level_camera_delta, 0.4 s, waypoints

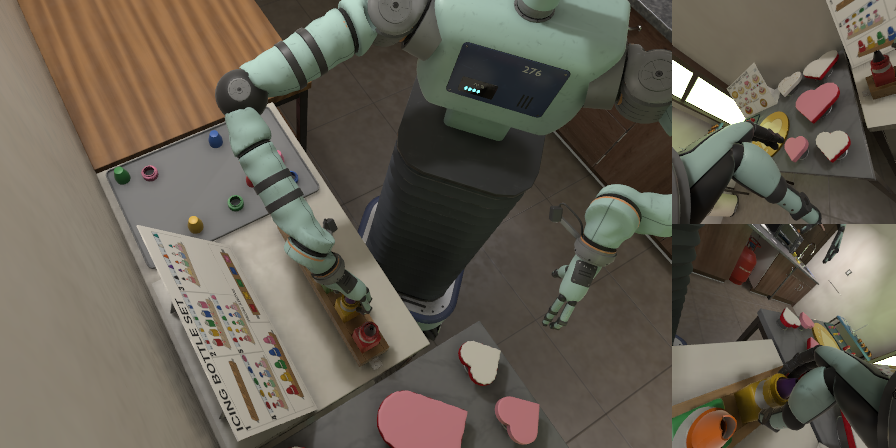R 96 1026 333, -1 100 0, 85 1 -53, 45, tips 13 10 104, 18 68 105, 3 68 105. L 460 893 297, 0 100 0, 31 0 95, 81, tips 13 10 103, 18 -89 104, 3 -90 105. Base. Camera 1137, 6 90 44, 100 -7 0

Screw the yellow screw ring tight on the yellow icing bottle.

R501499500501406498499t500499500i500500500m500500500 L500499500500500500500 B500500500
